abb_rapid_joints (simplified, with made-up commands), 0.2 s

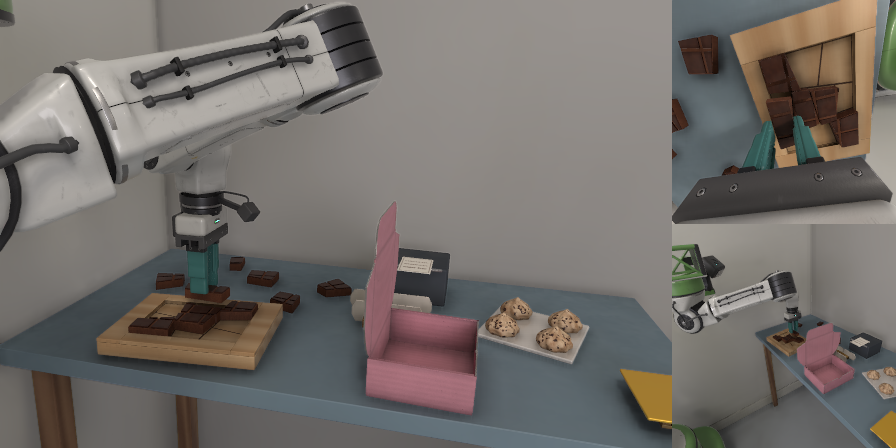R joints 40 106 -110 112 99 -66 -22, 838 38 75, 0 0 -100, -100 1 0, 28. Torso joints 333. Camera 65 -319 402, 95 17 -26, 18 -98 3
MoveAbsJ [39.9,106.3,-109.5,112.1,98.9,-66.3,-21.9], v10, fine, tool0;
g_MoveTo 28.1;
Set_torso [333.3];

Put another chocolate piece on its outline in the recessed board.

MoveAbsJ [39.8,105.7,-109.9,111.9,98.3,-66.0,-22.3], v30, fine, tool0;
g_MoveTo 22.3;
